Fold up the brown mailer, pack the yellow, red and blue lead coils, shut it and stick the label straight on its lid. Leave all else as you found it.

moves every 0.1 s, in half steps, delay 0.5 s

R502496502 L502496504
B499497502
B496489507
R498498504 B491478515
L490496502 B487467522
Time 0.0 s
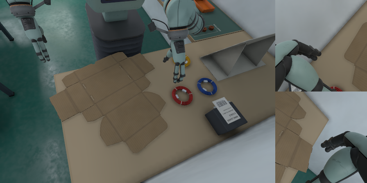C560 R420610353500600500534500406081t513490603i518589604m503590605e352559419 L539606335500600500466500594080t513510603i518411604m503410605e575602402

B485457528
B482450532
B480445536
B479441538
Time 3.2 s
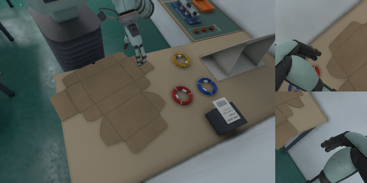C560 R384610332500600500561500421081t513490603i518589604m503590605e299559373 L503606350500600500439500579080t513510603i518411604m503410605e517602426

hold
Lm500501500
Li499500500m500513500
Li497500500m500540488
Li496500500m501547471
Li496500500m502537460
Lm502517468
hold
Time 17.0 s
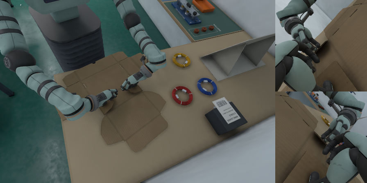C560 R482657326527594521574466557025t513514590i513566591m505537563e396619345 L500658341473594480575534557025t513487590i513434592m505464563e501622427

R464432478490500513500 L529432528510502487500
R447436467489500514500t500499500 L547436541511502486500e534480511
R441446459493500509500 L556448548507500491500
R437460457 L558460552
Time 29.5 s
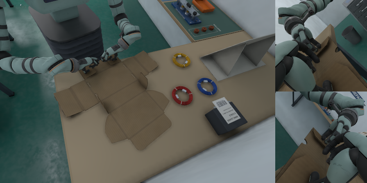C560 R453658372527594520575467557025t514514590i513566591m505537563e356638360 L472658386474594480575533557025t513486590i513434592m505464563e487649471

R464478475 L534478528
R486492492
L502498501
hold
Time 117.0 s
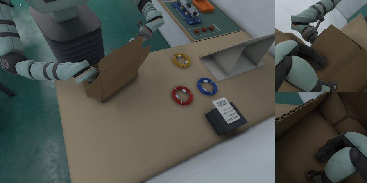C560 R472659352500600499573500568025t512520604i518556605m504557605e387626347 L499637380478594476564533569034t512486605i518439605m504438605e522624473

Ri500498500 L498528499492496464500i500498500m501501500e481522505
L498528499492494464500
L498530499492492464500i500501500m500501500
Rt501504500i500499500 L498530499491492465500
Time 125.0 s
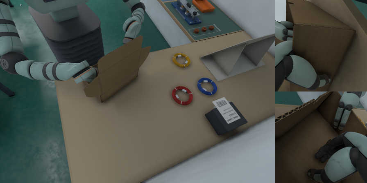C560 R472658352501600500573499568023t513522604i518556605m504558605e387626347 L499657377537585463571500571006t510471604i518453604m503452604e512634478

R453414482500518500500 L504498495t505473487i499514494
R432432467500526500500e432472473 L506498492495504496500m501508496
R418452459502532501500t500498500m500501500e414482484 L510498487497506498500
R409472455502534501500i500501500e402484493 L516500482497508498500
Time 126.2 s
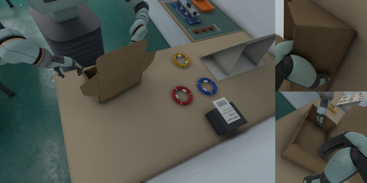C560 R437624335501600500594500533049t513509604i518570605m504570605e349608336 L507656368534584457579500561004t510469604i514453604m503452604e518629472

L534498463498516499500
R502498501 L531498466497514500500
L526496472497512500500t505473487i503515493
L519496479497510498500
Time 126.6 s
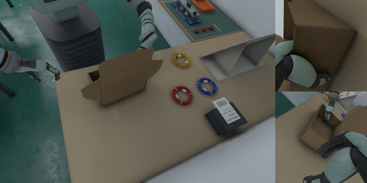C560 R421623329500600500595500531049t513509604i518570605m504570605e335604340 L515656359528583453586500551004t510469604i514453604m503452604e521624462

L514496485498506499500t504476489i501512494m501507496
L509496492497504500500t502481492i497506497m500506497
L504496495
Li499508497
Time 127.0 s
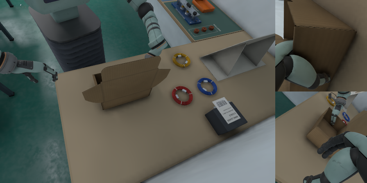C560 R421623328500600500595500531049t513509604i518570605m504570605e335604340 L522656351522584450591500541004t510469604i516453604m503452604e521620451

Lt503482493
hold
L500498503500500500500
hold
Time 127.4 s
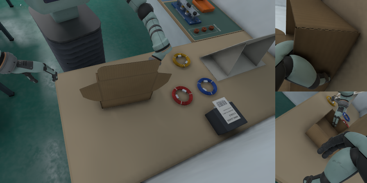C560 R421623328500600500595500531049t513509604i518570605m504570605e335604340 L524656348520583448593501537004t510469604i518453604m503451604e520619448

hold
R502498504
hold
hold
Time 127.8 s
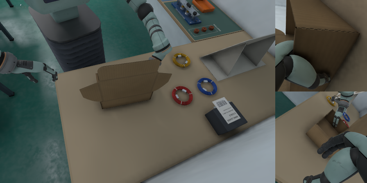C560 R421623328500600500595500531049t513509604i518570605m504570605e335604340 L524656348521583448593500538004t510469604i518453604m503451604e520619448

hold
Lt502490497i500504499m500504499
Lt500501500i500501500m500501500
Li500499500m500499500
Lt500501500i500498500m500498500
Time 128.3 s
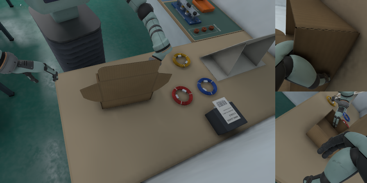C560 R421623329500600500595500531049t513509604i518570605m504570605e335604340 L524656348521583448593500538004t510469604i518453604m503451604e520619447

Lt500501500i500497500m500497500
Lt500502500i500497500m500497500
Lt501510500i500490501m500492500
Lt502515500i500485501m500486500
Lt502518500i500481501m500484500
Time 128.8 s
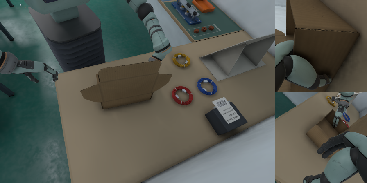C560 R421623329500600500595500531049t513509604i518570605m504570605e335604340 L524656348521583448593500538008t510471604i518451604m503450605e520619447

Lt502512500i500488500
Lt501507500m501494500
hold
hold
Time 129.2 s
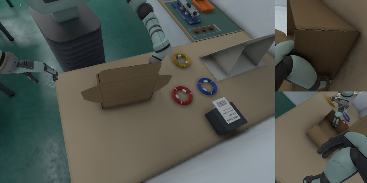C560 R421623329500600500595500531049t513509604i518570605m504570605e335604340 L524656348521583448593500538024t511479605i518442605m503442605e520619448

hold
hold
L500496503
L500474503509500502500
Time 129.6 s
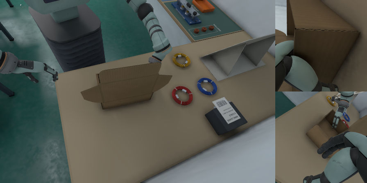C560 R421623329500600500595500531049t513509604i518570605m504570605e335604340 L524656348521583448593500538048t512491605i518430605m504431605e520619448

L500438500524500506500
L500412503534498508500
L501404511540494513500
L508420536536482515500
L515456572520464513500
L519482596506450512500
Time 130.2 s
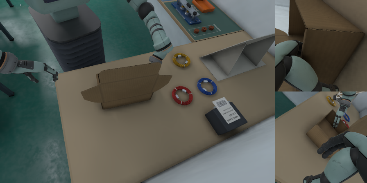C560 R421623329500600500595500531049t513509604i518570605m504570605e335604340 L524650348519587455593499538048t512491605i518430605m504431605e523614445

L521496604501446511500
L517500602501446511500
L515502598501444511500
L516504593501444511500
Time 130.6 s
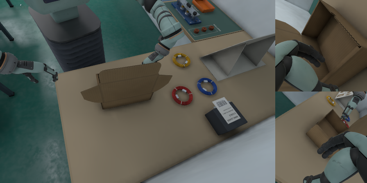C560 R421624328500600500595500531049t513509604i518570605m504570605e335604340 L526635357515597480586498551048t512491605i518430605m504431605e529602446

L518504595501446511500
L518504595501446511500e488474604
L518504595501444511500e483466598
L518504595503444510500e480454591
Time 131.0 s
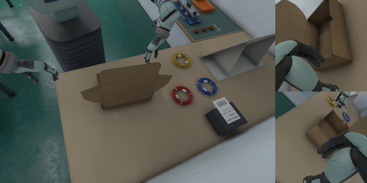C560 R421623329500600500595500531049t513509604i518570605m504570605e335604340 L530635379514598487557503582048t512491605i518430605m504431605e535602474

L518502595503446510500e476444587
L518502595503446510500
L518504595503444510500
Re501500498 L517504596501444511500e462432562
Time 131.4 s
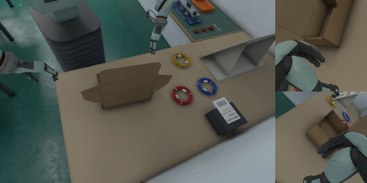C560 R421623329500600500595500531049t513509604i518570605m504570605e335604340 L534636400510599492517506598048t512491605i518430605m504431605e533595499

Re501500498 L515504595501444511500e457464563
L512502573502458507500e462494549
L507500536503480502500
L503500512
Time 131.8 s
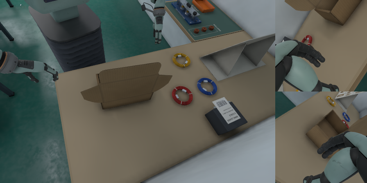C560 R421623329500600500595500531049t513509604i518570605m504570605e335604340 L538637421505600497475505597048t512491605i518430605m504431605e526580517

L500498503
L499496502500500500500
hold
hold
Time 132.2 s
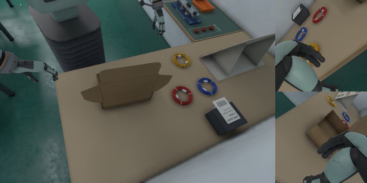C560 R421623329500600500595500531049t513509604i518570605m504570605e335604340 L540638435500600498448502585048t512491605i518430605m504431605e519575527

L499498502
B500501499
B503506493
R499496502 B508517483
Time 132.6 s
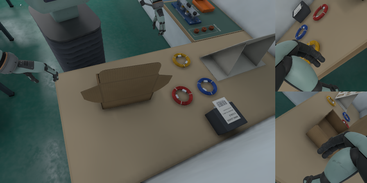C560 R421623329500600500595500531049t513509604i518570605m504570605e335604340 L541638435500600498447501585048t512491605i518430605m504431605e519576527

B513529471
B517539460
B522547451
B525553445
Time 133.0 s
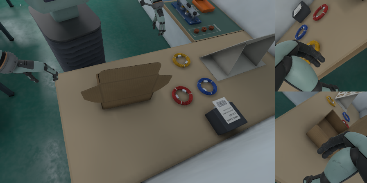C560 R421623329500600500595500530049t513509604i518570605m504570605e335604341 L541638434501600499448502586048t512491605i518430605m504431605e520576526

B526555442
B526555442
B525552445
B522546451
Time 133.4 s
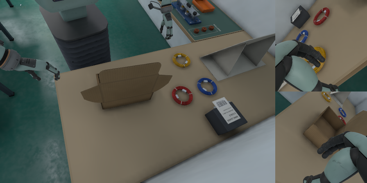C560 R424623332500600500598500519049t513509604i518570605m504570605e341604353 L556638423500600498458501591048t512491605i518430605m504431605e546576516

B517538460
B512529471
B508518482
hold
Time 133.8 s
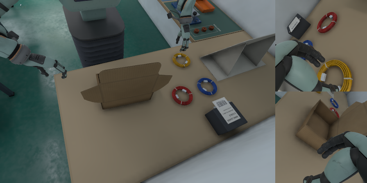C560 R430623335500600500600500501049t513509604i518570605m504570605e350604371 L576638401500600499475501597048t512491605i518430605m504431605e581575495

hold
hold
hold
hold
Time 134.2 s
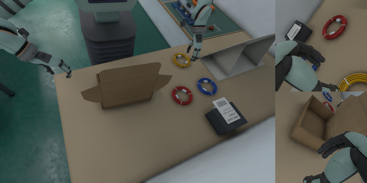C560 R433623336499600500600501491049t513509604i518570605m504570605e357604381 L585639388499600499484501599048t512491605i518430605m504431605e599575481

hold
hold
hold
hold
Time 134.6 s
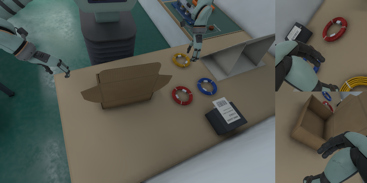C560 R432623336500600500600500491049t513509604i518570605m504570605e357604380 L583638388500600499485501599048t512491605i518430605m504431605e599576481

L497536503t500496500i500504500m500504500
L499574504502500499500t500495500i500505500m500505500
L501580502t500495500i500505500
L499570504t500495500i500505500m500505500
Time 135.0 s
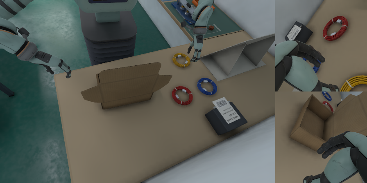C560 R432623336500600500600500491049t513509604i518570605m504570605e357604380 L584638388500600499484501599048t512491605i518430605m504431605e599576481

L497548503t500496500i500505500m500505500
L497528503t500496500i500505500
L498512501t500496500i500505500m500505500
Lt500495500i500505500m500504500
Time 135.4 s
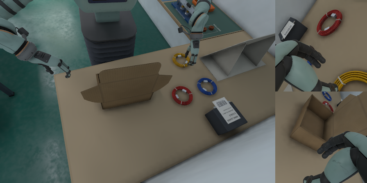C560 R432623336500600500600500491049t513509604i518570605m504570605e357604380 L584651389500600500485500599040t512488605i518435605m504435605e599584480

L499498502i500505500m500504500
Lt501494500i500505500m500504500
Lt501494499i500505500m500504500
Lt500493499i500505500m500504500
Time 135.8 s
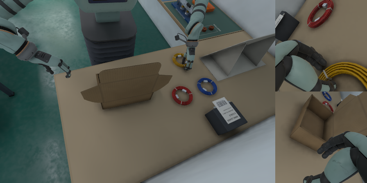C560 R432623336500600500600500491049t513509604i518570605m504570605e357604380 L584659389500600500485500599031t512484605i518440605m504440605e598592480

Lt500494500i500505500m500505500
Lt500495500i500505500m500505500
Lt500496500i500506500m500505500
L499490502i500501500m500505500
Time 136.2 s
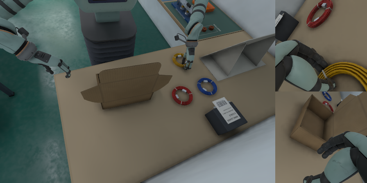C560 R432623336500600500600500491049t513509604i518570605m504570605e357604380 L583659389500600500485500599022t512481605i518446605m504445605e598592480

L501452502t500497499i500502499m499500500
L496412499t501491498i499506498m500501499e512424493
L469408485500510500500t502485495i499510496m500503498e512430476
L442424470500520500500t502481494i499512496m500505498
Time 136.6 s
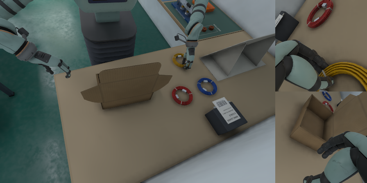C560 R432623336500600500600500491049t513509604i518570605m504570605e357604380 L583659389500600500485500599013t512476605i518450606m504450605e598592480

L426450460502528501500
L415474453502532501500m500505498
L408484449499534502500i499512495
L404484448499534502500
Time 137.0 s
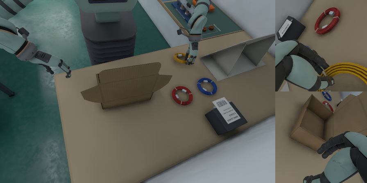C560 R432623336500600500600500491049t513509604i518570605m504570605e357604380 L581645387500600500488501599012t512475605i518451606m504451605e600580478

L406484448500534500500
L406484448498536499500e482568404
L406484450498536501500
L406484450499534502500
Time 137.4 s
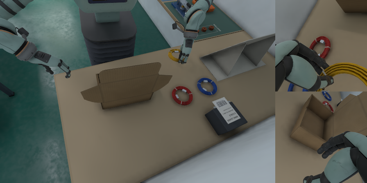C560 R432623336500600500600500491049t513509604i518570605m504570605e357604380 L563638377500600500510500599010t512474604i518451606m503451605e602584464

L406484448499532502500
L408484449499534502500
L408484449500534500500
L410484451500532500500e440516407
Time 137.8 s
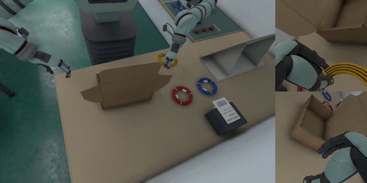C560 R432623336500600500600500491049t513509604i518570605m504570605e357604380 L542635365501600500536500593010t512475605i518452606m503451605e599598442

L408484451499534502500
L408484449498534501500
L410492449498528501500
L414502450499524502500
